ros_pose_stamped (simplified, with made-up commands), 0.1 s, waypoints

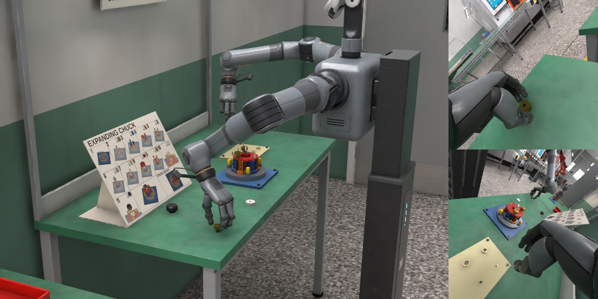R 609 -239 172, 0 0 -100, -35 94 0, 28, tips 17 25 123, 26 69 125, 6 70 124, -13 40 66. L 312 436 31, -1 -1 -100, 97 -26 0, 35, tips 17 -21 124, 26 -72 125, 6 -72 125, -13 -40 66. Base. Camera -497 1934 813, 44 -84 -31, -89 -46 0
right_pose: {position: {x: 0.6093, y: -0.2388, z: 0.1716}, orientation: {x: 0.179, y: -0.984, z: 0.000, w: 0.000}}
right_gripper: {position: 0.0281}
right_thumb: {thumb_x: 0.0173, thumb_y: 0.0246, thumb_z: 0.1234}
right_index: {index_x: 0.0255, index_y: 0.0688, index_z: 0.1248}
right_middle: {middle_x: 0.0056, middle_y: 0.0695, middle_z: 0.1244}
right_ring: {ring_x: -0.0131, ring_y: 0.0405, ring_z: 0.0665}
left_pose: {position: {x: 0.3124, y: 0.4358, z: 0.0306}, orientation: {x: 0.794, y: 0.608, z: -0.005, w: 0.001}}
left_gripper: {position: 0.0345}
left_thumb: {thumb_x: 0.0166, thumb_y: -0.0212, thumb_z: 0.1236}
left_index: {index_x: 0.0258, index_y: -0.0722, index_z: 0.1246}
left_middle: {middle_x: 0.0056, middle_y: -0.0724, middle_z: 0.1250}
left_ring: {ring_x: -0.0131, ring_y: -0.0405, ring_z: 0.0664}
base: {forward: 0.0000, left: 0.0000, turn_left: 0.000}

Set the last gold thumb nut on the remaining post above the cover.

right_pose: {position: {x: 0.6090, y: -0.2391, z: 0.1717}, orientation: {x: 0.179, y: -0.984, z: 0.000, w: 0.000}}
right_gripper: {position: 0.0282}
right_thumb: {thumb_x: 0.0176, thumb_y: 0.0248, thumb_z: 0.1232}
right_index: {index_x: 0.0260, index_y: 0.0694, index_z: 0.1248}
right_middle: {middle_x: 0.0056, middle_y: 0.0698, middle_z: 0.1242}
right_ring: {ring_x: -0.0133, ring_y: 0.0405, ring_z: 0.0666}
left_pose: {position: {x: 0.3117, y: 0.4354, z: 0.0254}, orientation: {x: 0.792, y: 0.610, z: -0.004, w: 0.000}}
left_thumb: {thumb_x: 0.0167, thumb_y: -0.0212, thumb_z: 0.1236}
left_index: {index_x: 0.0256, index_y: -0.0722, index_z: 0.1245}
left_ring: {ring_x: -0.0133, ring_y: -0.0404, ring_z: 0.0661}
